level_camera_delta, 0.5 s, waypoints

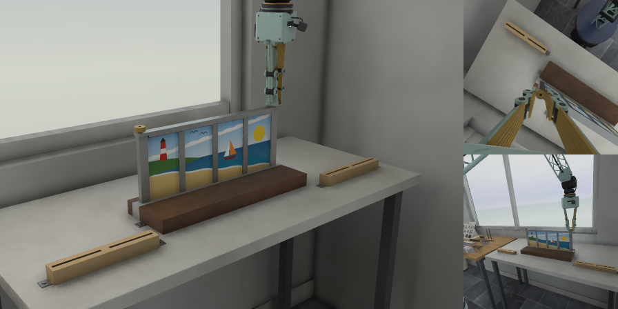R 126 321 1542, 0 100 0, -41 0 -91, 26. Base. Camera 567, 0 31 95, 100 -1 0

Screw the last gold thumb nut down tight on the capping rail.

R501500499500551500511 B500500500
